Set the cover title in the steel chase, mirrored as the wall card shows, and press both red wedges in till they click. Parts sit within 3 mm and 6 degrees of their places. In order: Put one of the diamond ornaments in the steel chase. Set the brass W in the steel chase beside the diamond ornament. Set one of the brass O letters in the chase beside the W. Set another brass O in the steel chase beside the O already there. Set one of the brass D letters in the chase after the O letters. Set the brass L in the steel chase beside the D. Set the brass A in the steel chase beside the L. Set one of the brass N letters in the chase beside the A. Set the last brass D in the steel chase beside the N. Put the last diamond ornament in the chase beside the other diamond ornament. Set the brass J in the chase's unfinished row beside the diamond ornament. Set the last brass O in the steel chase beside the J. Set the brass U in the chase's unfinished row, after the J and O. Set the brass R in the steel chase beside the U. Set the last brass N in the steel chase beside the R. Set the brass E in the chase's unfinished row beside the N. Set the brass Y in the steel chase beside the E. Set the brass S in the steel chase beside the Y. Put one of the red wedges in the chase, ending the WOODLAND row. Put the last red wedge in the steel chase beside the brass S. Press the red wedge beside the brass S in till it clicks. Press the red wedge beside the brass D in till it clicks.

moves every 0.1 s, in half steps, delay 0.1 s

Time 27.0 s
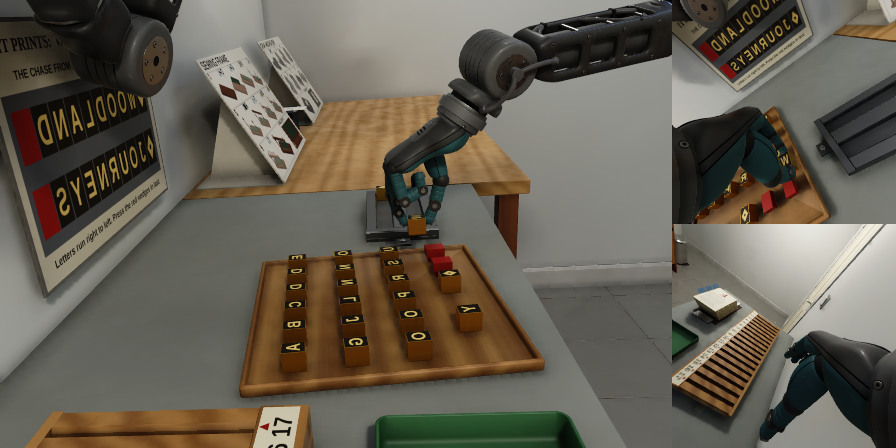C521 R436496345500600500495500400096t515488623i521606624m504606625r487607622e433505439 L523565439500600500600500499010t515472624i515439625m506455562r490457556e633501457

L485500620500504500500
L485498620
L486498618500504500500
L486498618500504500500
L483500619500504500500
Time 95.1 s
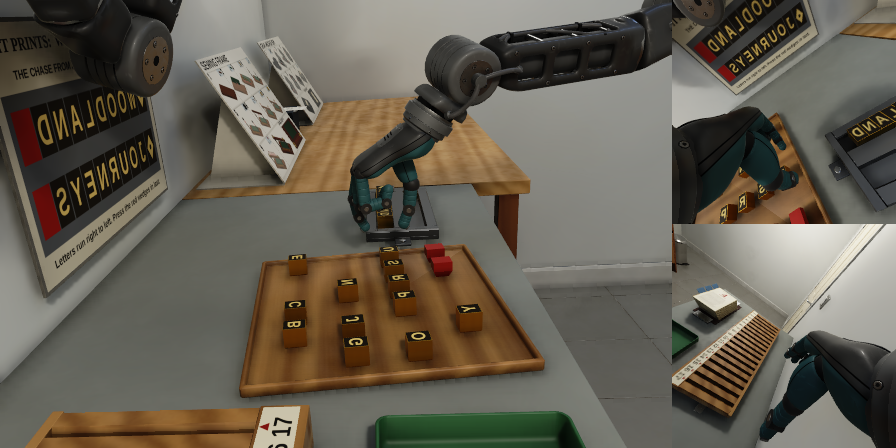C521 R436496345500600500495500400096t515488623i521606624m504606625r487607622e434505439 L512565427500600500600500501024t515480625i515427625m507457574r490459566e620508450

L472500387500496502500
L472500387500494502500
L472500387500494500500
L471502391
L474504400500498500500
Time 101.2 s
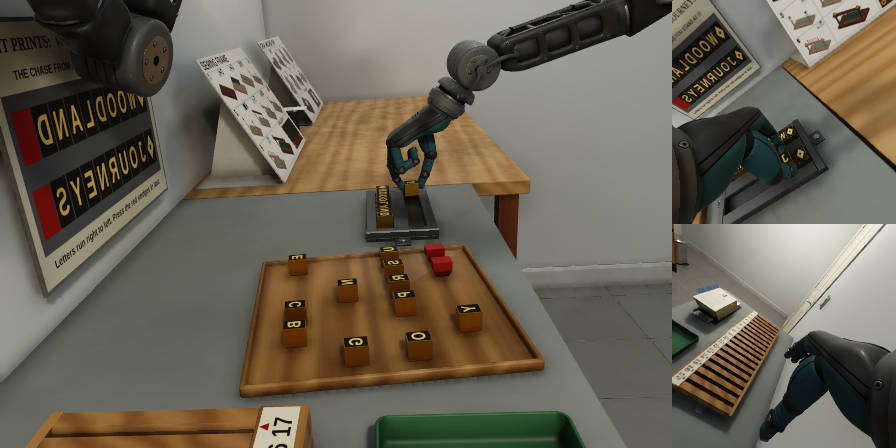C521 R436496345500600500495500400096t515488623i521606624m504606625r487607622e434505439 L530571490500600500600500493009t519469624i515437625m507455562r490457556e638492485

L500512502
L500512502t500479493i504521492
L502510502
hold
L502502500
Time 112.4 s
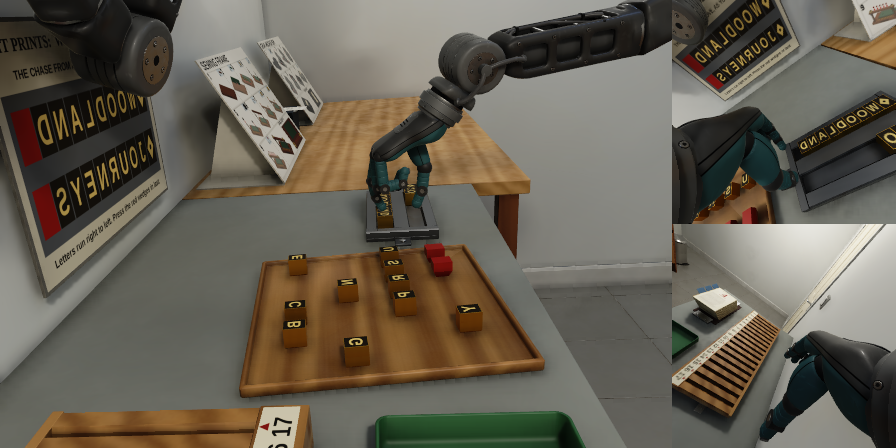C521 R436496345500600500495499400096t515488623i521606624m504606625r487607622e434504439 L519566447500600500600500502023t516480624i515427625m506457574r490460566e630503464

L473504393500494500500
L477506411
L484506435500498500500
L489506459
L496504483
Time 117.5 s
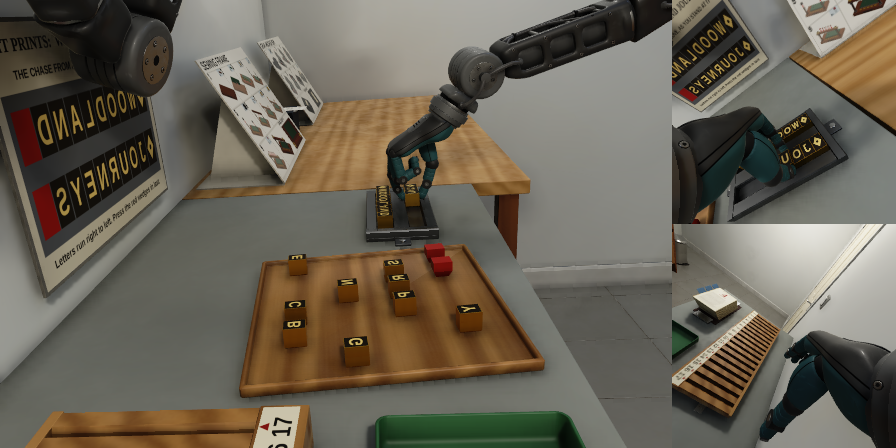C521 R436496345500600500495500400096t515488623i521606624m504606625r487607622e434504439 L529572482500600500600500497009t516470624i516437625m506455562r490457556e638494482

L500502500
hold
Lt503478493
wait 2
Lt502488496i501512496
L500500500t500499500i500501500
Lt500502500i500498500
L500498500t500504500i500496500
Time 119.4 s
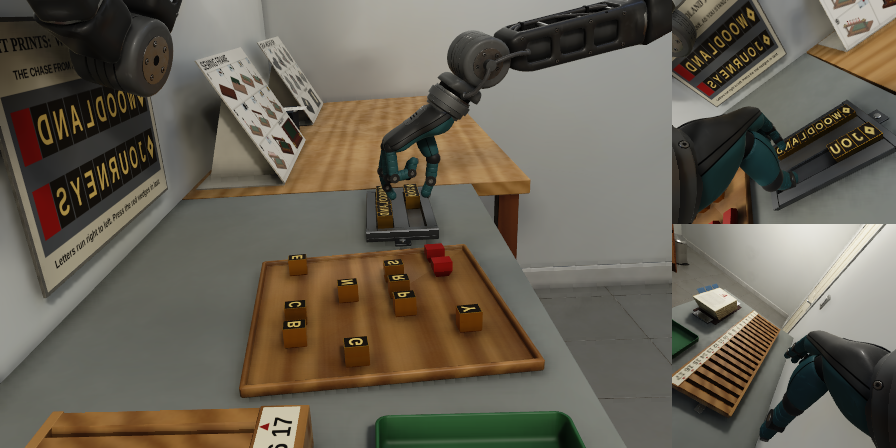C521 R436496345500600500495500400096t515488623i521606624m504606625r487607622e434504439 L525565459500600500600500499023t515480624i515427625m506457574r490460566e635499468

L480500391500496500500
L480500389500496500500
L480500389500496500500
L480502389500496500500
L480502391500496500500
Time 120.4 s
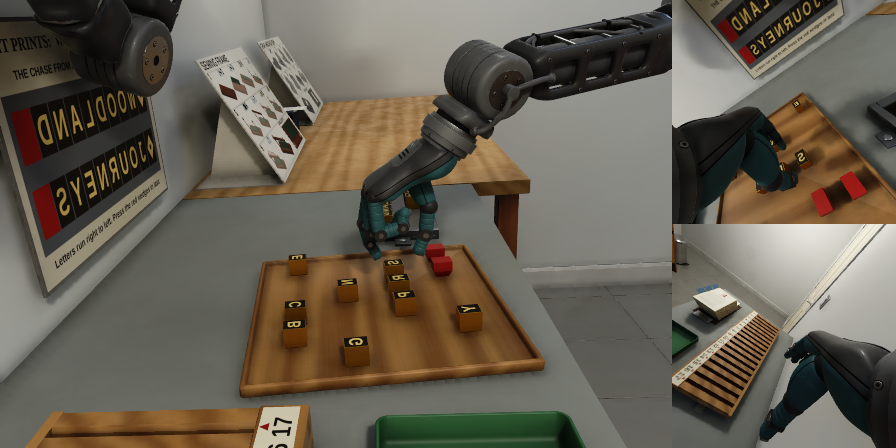C521 R436496345500600500495500400096t515488623i521606624m504606625r487607622e434504439 L515567407500600500600500505023t515480624i515427625m506457574r490460566e621504439

L498504483
L499502494
hold
hold
L502514502t500495500i500504500
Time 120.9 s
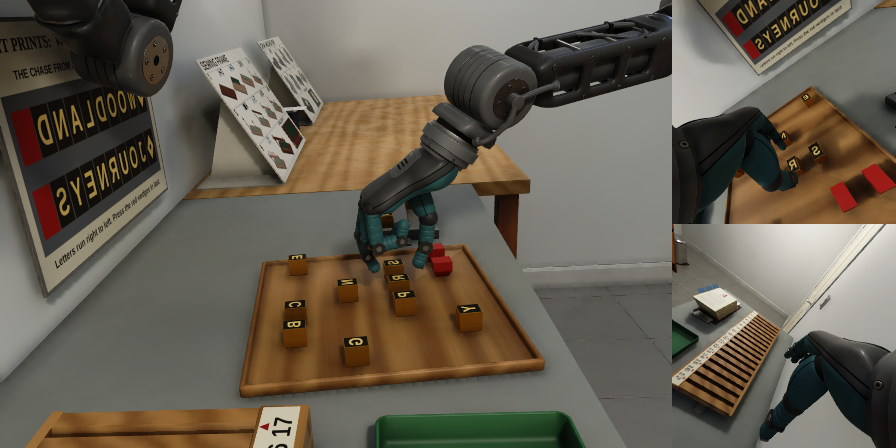C521 R436496345500600500495500400096t515488623i521606624m504606625r487607622e434504439 L514567404500600500600500505023t515480624i515427625m506457574r490460566e620504437

L502526502500498500500
L502530502i500504500
L500524500t500496500i500505500
L500514500t500496500
Li500505500
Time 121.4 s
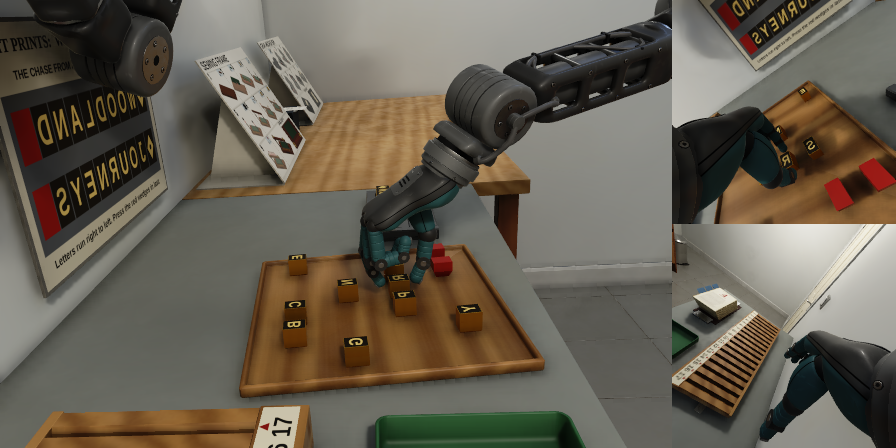C521 R436496345500600500495500400096t515488623i521606624m504606625r487607622e434504439 L515573404500600500600500506014t515474624i515433625m506457574r490460566e619505438

Lt500496500i500505500
Lt500496500i500505500
Lt499500500i500501500
Lt500492497i501509497m500500499r500500499
Lt501483495i502517494m500500497r500500497
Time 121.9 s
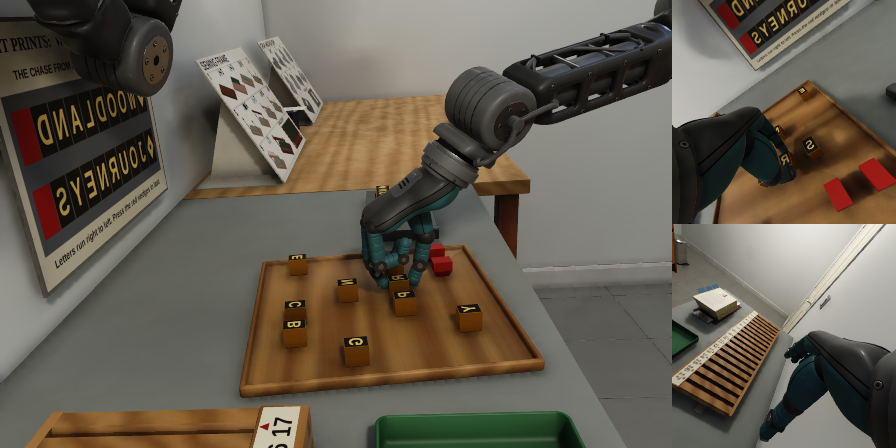C521 R436496345500600500495500400096t515488623i521606624m504606625r487607622e434504439 L515573404500600500600500506011t515472624i515436626m506457574r490460565e619505438

Lt503477492i504522491
L500486500i504520492m500500497r500500497
L500472502i504521492m500500497r500500497
L502458517i502521492m500500497
L508456539500502500500t503478493m500500497r500500497
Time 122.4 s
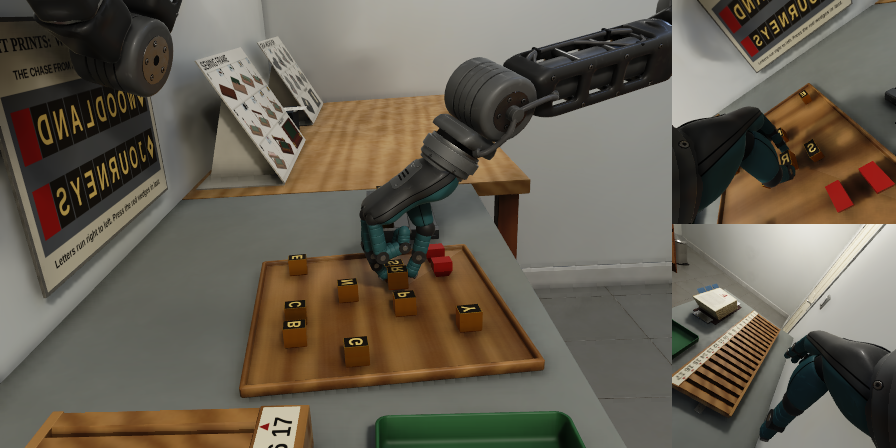C521 R436496345500600500495500400096t515488623i521606624m504606625r487607622e434504439 L515568405500600500600500506008t515470624i518437625m506457570r490460561e620505439

L516470575500504500500
L520488603500504500500m500500497r500499497
L522500622500504500500
L522500622500506500500m500500497r500499498
L522500620500506500500
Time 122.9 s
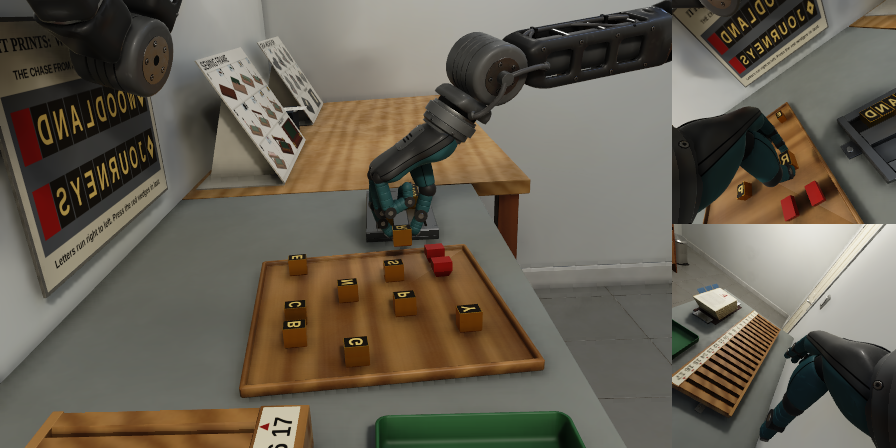C521 R436496345500600500495500400096t515488623i521606624m504606625r487607622e434504439 L519565430500600500600500502008t515470624i517437625m506457566r490459557e629503452

L522500620500506500500m500499498r500499499
L522500620500506500500
L522500620502506500500
L522500620502506500500
L523500618500504498500
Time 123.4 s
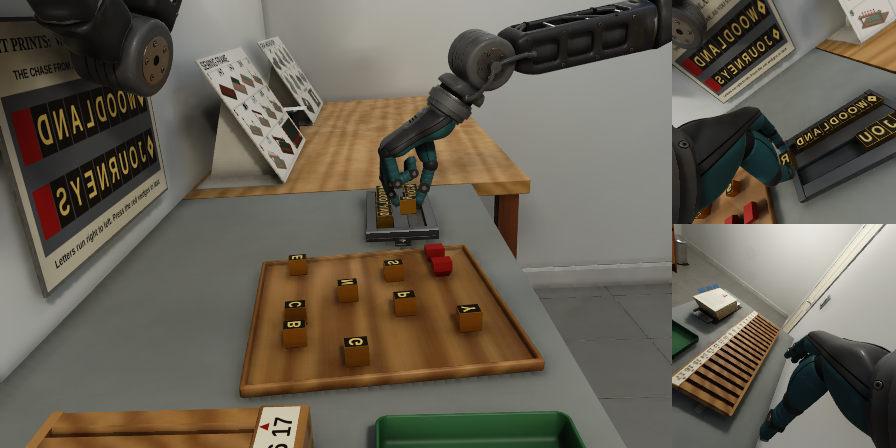C521 R436496345500600500495500400096t515488623i521606624m504606625r487607622e434504439 L525565460500600500600500497009t515470624i516437625m506456564r490458556e637498468

L520504601
L515512577500502500500
L509520543
L504522517t504478492m500499499r500499499
L500516502
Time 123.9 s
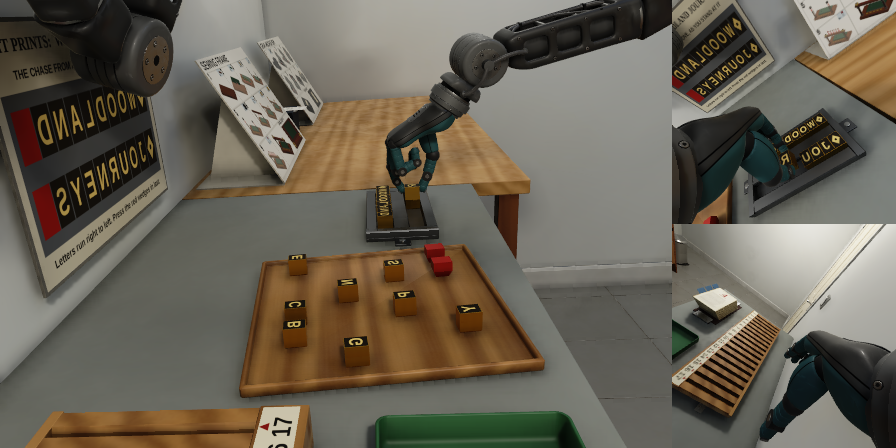C521 R436496345500600500495500400096t515488623i521606624m504606625r487607622e434504439 L528568476500600500600500496009t515470624i516437625m506455564r490457556e639494477

hold
hold
hold
L500500500
L502504502
L503508505
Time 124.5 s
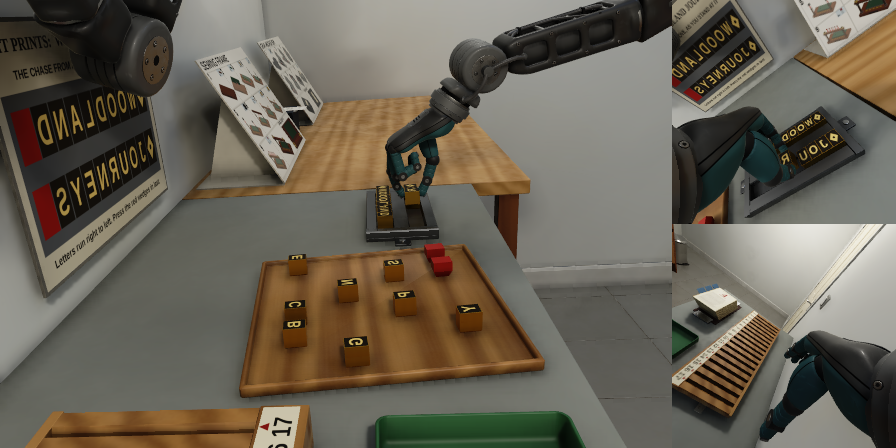C521 R436496345500600500495500400096t515488623i521606624m504606625r487607622e434504439 L528569476500600500600500496009t516470624i516437625m506455563r490457555e638494477

L503510507
L501510504
L500510502
L500512502
L500510502
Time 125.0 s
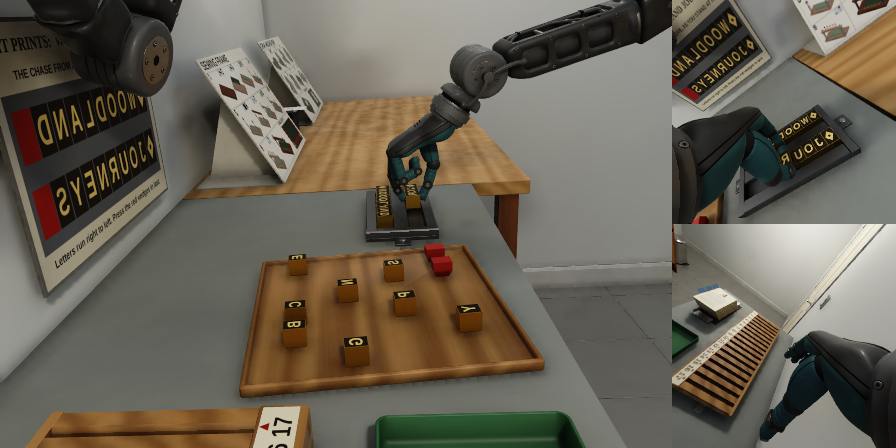C521 R436496345500600500495500400096t515488623i521606624m504606625r487607622e434504439 L529572477500600500600500496009t516470624i516437625m506455563r490457555e638495478

L500506502
hold
L500502500
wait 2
Lt502486496i501514496
L500500500t500497499i500503499
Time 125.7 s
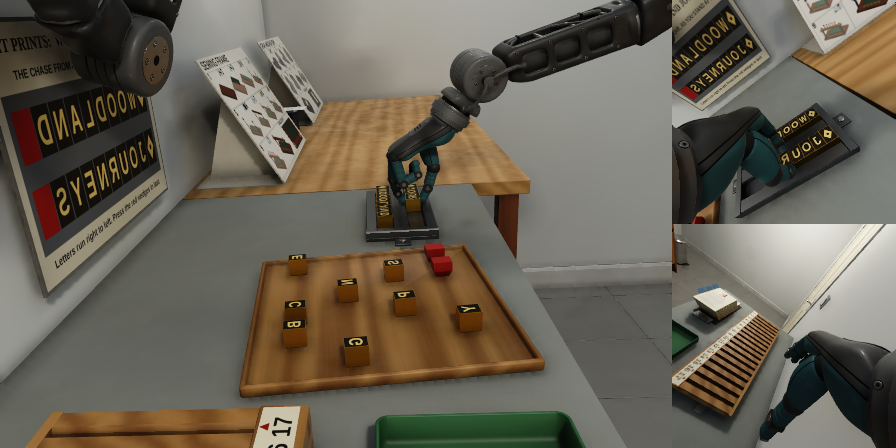C521 R436496345500600500495500400096t515488623i521606624m504606625r487607622e434504439 L529573477500600500600500496009t516470624i516437625m506455563r490457555e638495478

Lt500501500i500498500
L500498500t500503500i501496500
L500488500t500506500i501493500m500500501r500501501
L498478500t500509500i500491500m500501505r500502505
L495468493t499506500i499494500m500502507r500502507
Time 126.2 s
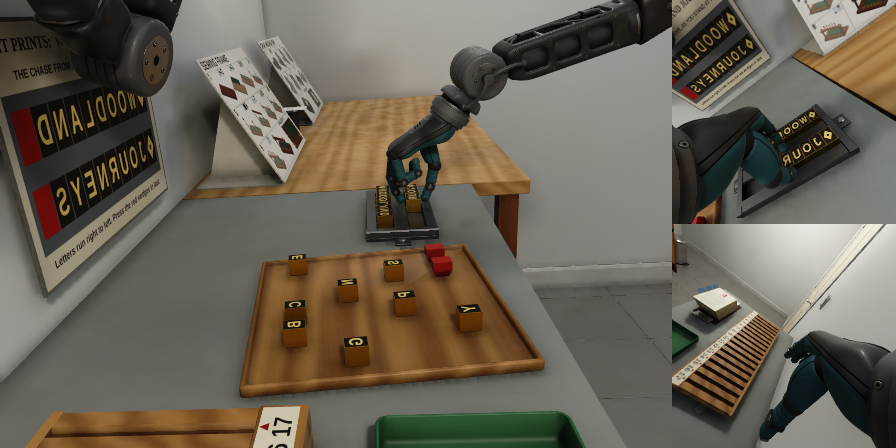C521 R436496345500600500495500400096t515488623i521606624m504606625r487607622e434504439 L528570477500600500600500496019t516477624i517430625m506455564r490458557e638494478

L492464482m500502508r500502508
L480474450m500500506
L469490419500498500500m500500504r500501504
L459498399500496500500
L460500397500494500500i499500500
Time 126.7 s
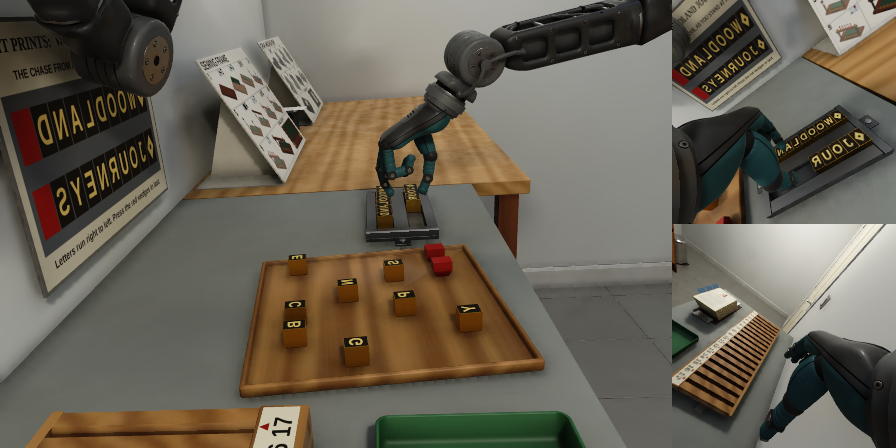C521 R436496345500600500495499400096t515488623i521606624m504606625r487607622e434504439 L523565463500600500600500497023t515480624i516427625m506457573r490460566e635499471

L458500394m500500501
L458502394500496500500
L458500394500494500500
L460500397500494500500
L458500396500494500500
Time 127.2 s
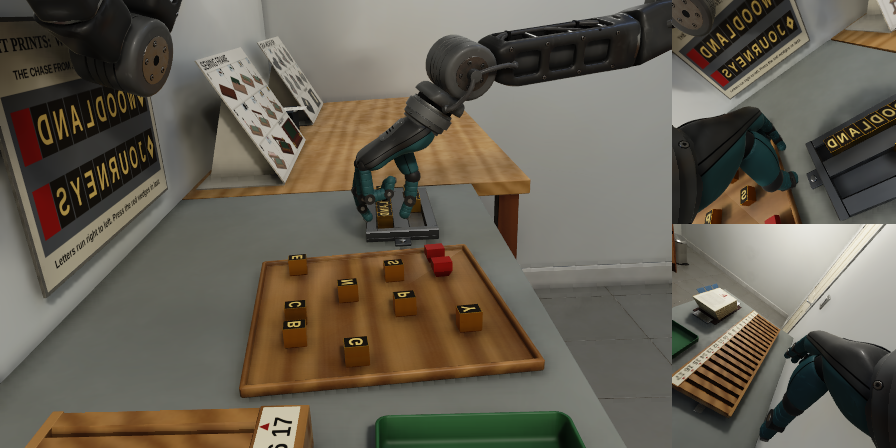C521 R436496345500600500495500400096t515488623i521606624m504606625r487607622e434504439 L513566438500600500600500501023t515480624i515427625m506457574r490460566e624506456

L458500394
L458500396500496500500
L460502397500496500500
L463504408500496502500
L469506419
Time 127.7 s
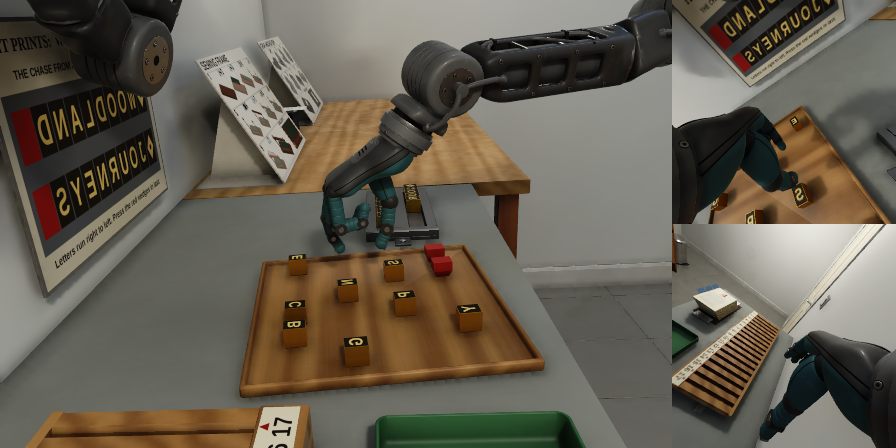C521 R436496345500600499495499400096t515488623i521606624m504606625r487607622e434504439 L502566412500600500600500505023t515480624i515427625m506457574r490460566e611509441

L478508444
L485506466
L495504487
hold
hold
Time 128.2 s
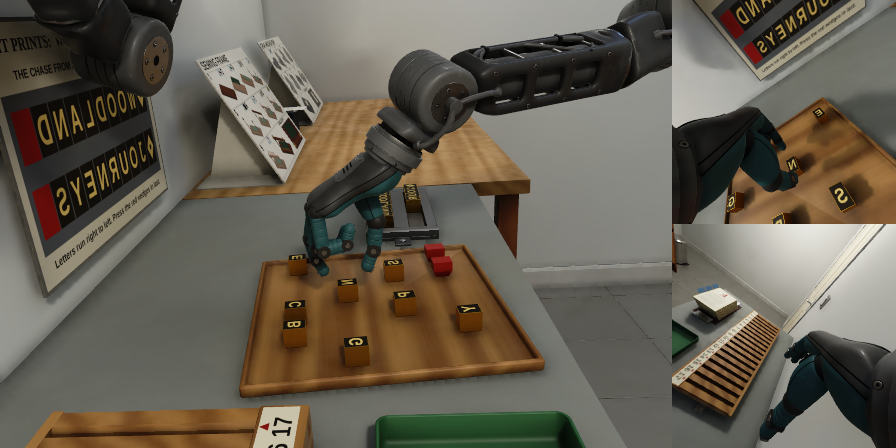C521 R436496345500600500495500400096t515488623i521606624m504606625r487607622e434504439 L499567404500600500600500505023t515480624i515427625m506457574r490460566e606509436

L500500500
hold
L500508500t500496500i500505500
L500522500
L502532500500498498500t500496500i500505500
L502530500t500496500i500505500
L500520500i500505500
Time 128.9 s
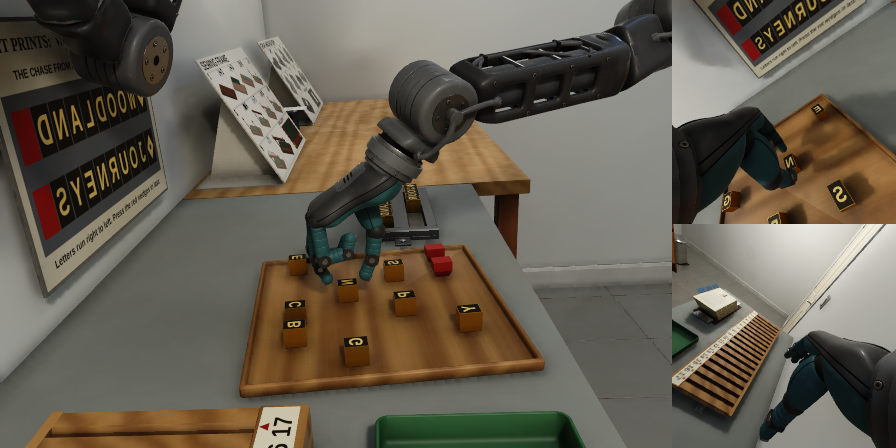C521 R436496345500600500495500400096t515488623i521606624m504606625r487607622e434504439 L499571403500600500600500506017t515476624i515432625m506457574r490460566e605509437

Lt500497500i500505500
Lt500497500i501505500
Lt500497500i501505500
Li501504499
Lt501489497i502511496m500500498r500499498
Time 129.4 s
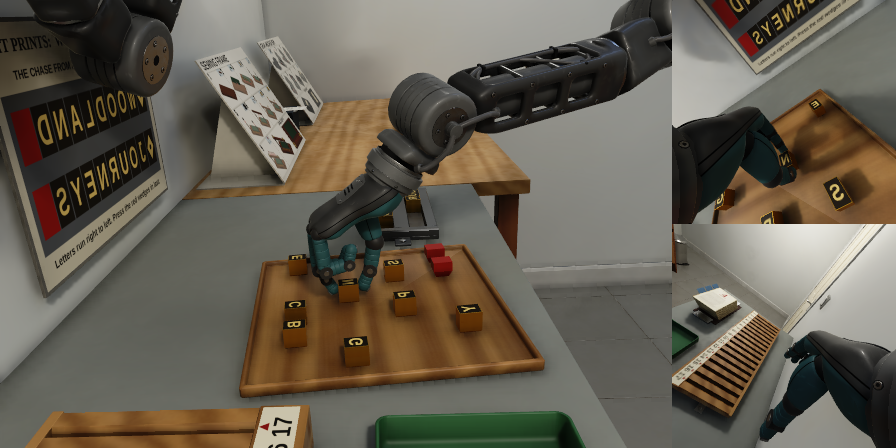C521 R436496345500600500495500400096t515488623i521606624m504606625r487607622e434504439 L499573403500600500600500506012t515473624i516437626m506457574r490460566e605510437

Lt502480494i503519493m500500497r500500497
Lt502477493i503520492
L500492500t502477493i503521492m500500497r500500497
L500482500m500500497r500500497
L503468507m500500497
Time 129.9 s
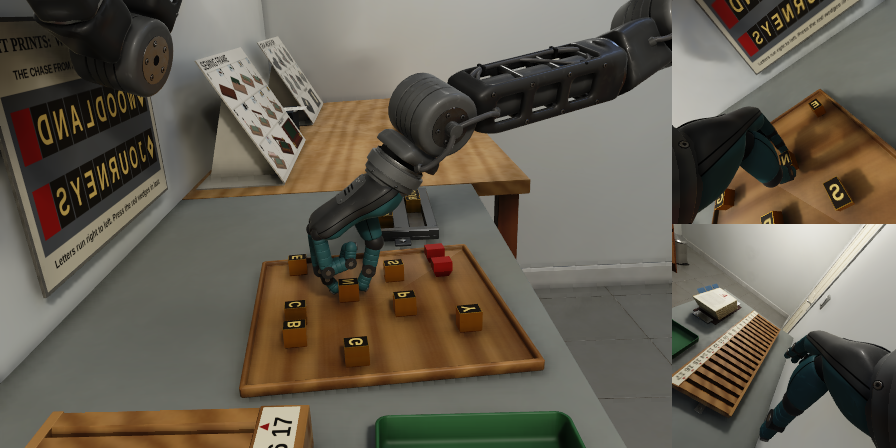C521 R436496345500600500495500400096t515488623i521606624m504606625r487607622e434504439 L499572403500600500600500506009t515471624i516438625m507456570r490460562e605509437

L508456518m500500497r500500497
L517458543500502500500
L529476570500504500500m500500497r500499497
L538494593500506500500
L543500602t503478493m500500497r500499498
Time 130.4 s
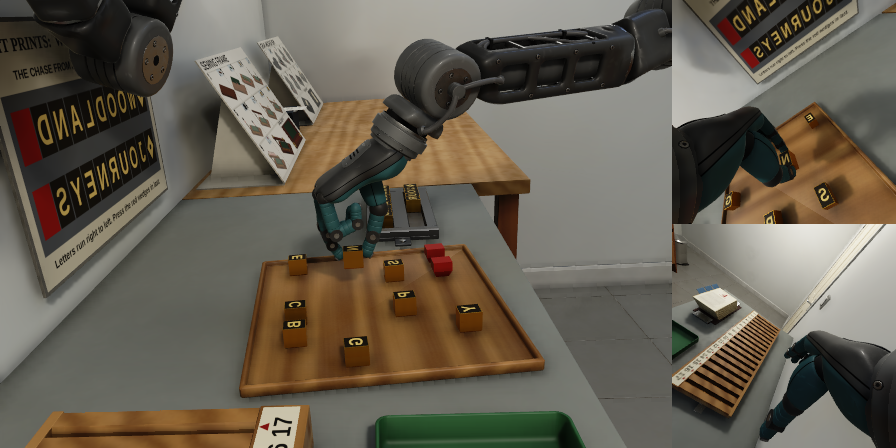C521 R436496345500600500495500400096t515488623i521606624m504606625r487607622e434504439 L504565413500600500600500504009t515471624i517438625m507456566r490459558e614509443

L541500600500504500500
L541500600500504500500
L541500598500506500500m500499499r500499499
L543500600
L541500600502504500500
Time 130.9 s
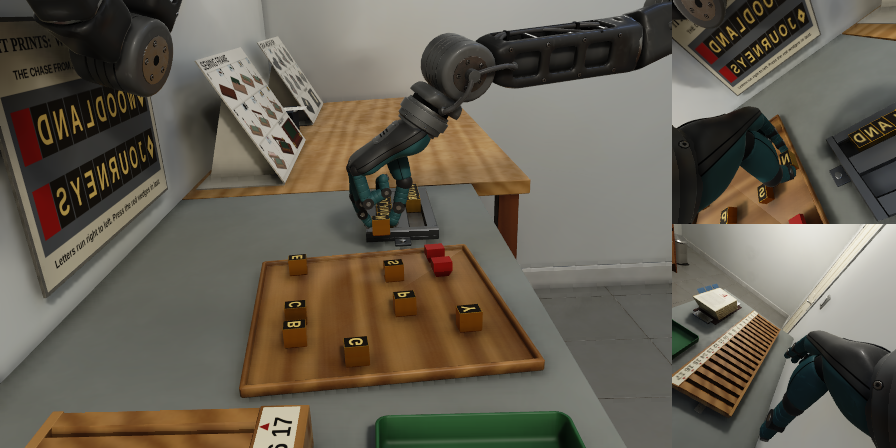C521 R436496345500600500495500400096t515488623i521606624m504606625r487607622e434504439 L514565438500600499600500500009t516471624i517438625m507456564r490458556e626505458

L541500600502506500500
L541500598500506498500
L541500598500506498500
L537504590
L533510573500502500500
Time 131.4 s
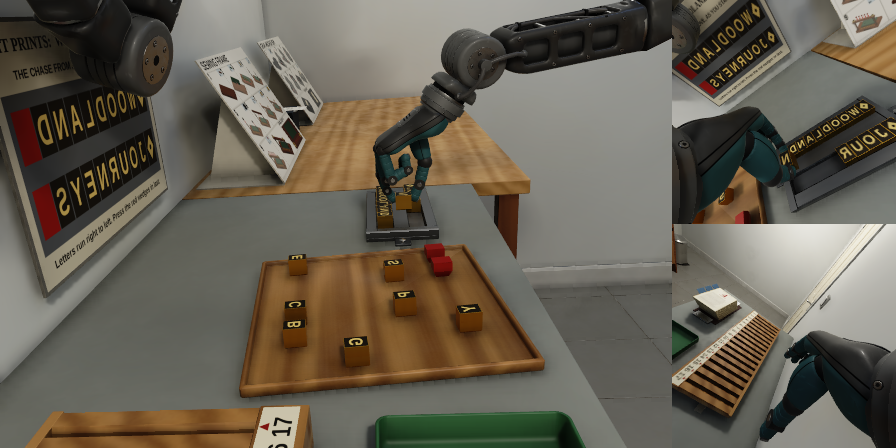C521 R436496345500600500495500400096t515488623i521606624m504606625r487607622e434504439 L524565463500600500600500496009t516471624i517438625m507455563r490458556e637497470

L521516550
L511522525t504478493r499499500
L503520505
L498510498
hold
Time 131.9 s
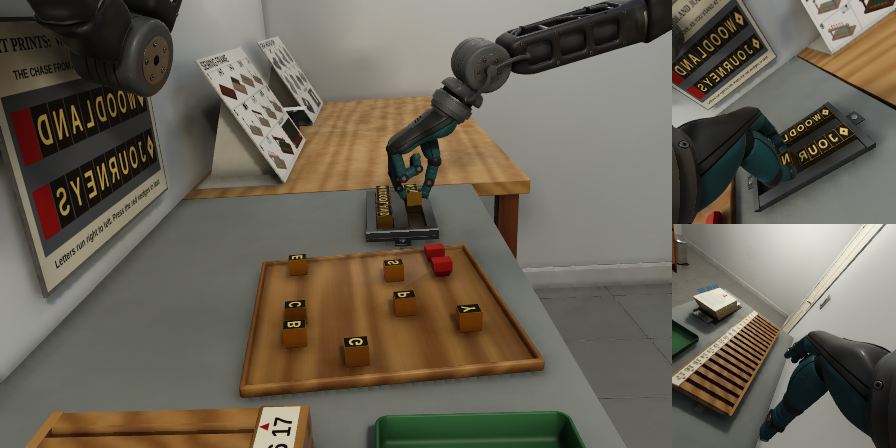C521 R436496345500600500495500400096t515488623i521606624m504606625r487607622e434504439 L528569472500600500600500496009t517471624i517438625m507455563r489457556e638495474

hold
hold
L500502500
L499504504
L501508504
L501510504
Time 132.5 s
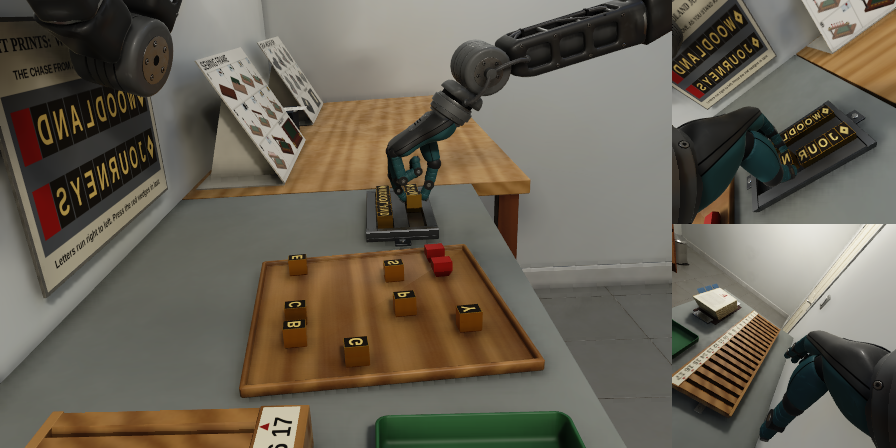C521 R436496345500600500495500400096t515488623i521606624m504606625r487607622e434504439 L528570472500600500600500496009t517471624i517438625m507455563r489457556e638495474

L500512502
L499510504
L499510504
L502508502
L500506500
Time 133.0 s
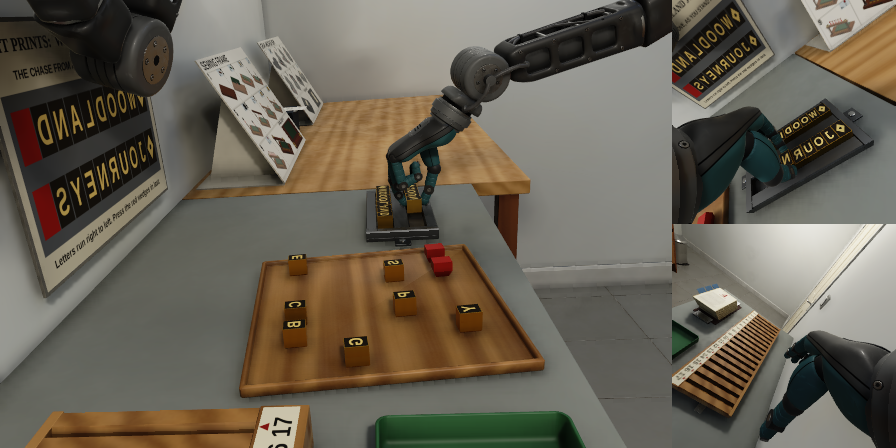C521 R436496345500600500495500400096t515488623i521606624m504606625r487607622e434504439 L528572473500600500600500496010t517471624i517438625m507455563r489457556e637496475

L500502500
hold
hold
L500500500t501485495i501514495
Lt500496499i500503499
L500498500t500502500i500499500
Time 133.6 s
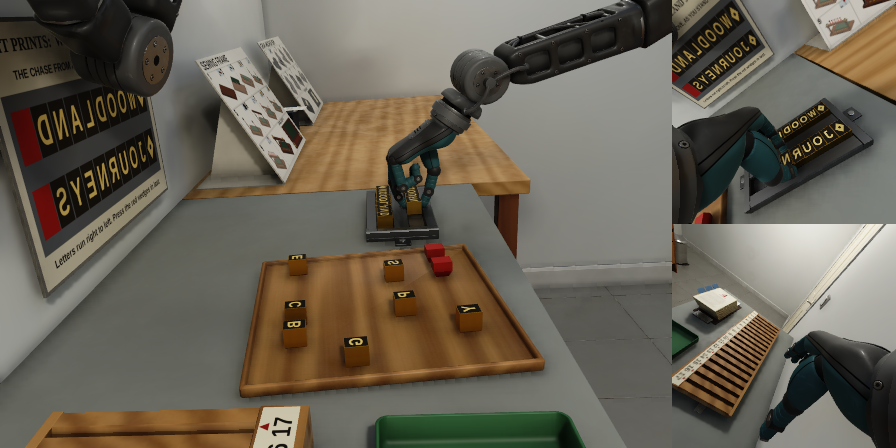C521 R436496345500600500495500400096t515488623i521606624m504606625r487607622e434504439 L528572473500600500600500496010t517472624i516438625m507455563r489457556e637496475

L500496500t500503500i501496500
L500488500t500506500i501493500m500500501r500501501
L498478498t499509500i500489500m500501505r500502505
L495468495t499505500i499492500m500500506r501503507
L487466487i498496500m500500506r501502507
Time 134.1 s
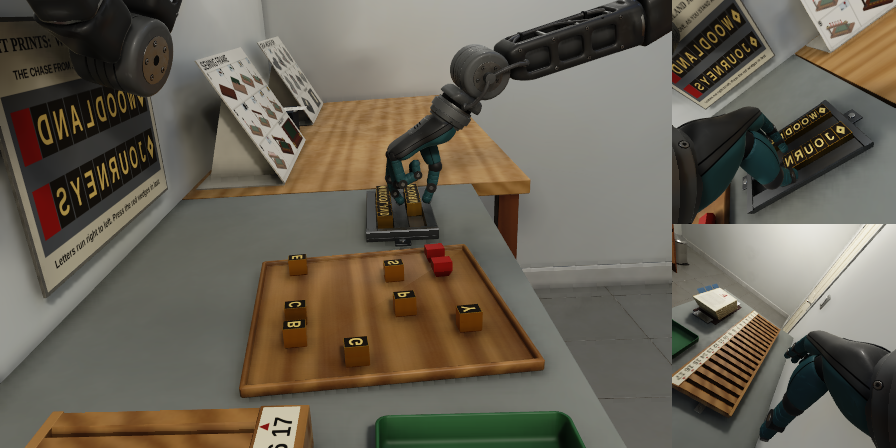C521 R436496345500600500495500400096t515488623i521606624m504606625r487607622e434504439 L528569472500600500600500496022t516480624i517429625m507456566r489458559e638495475

L465476463t499499500m500500506r501501505
L442490440500498500500r500500503
L427498424500496500500m500501503r500500502
L425500422500494500500
L426500420500494500500
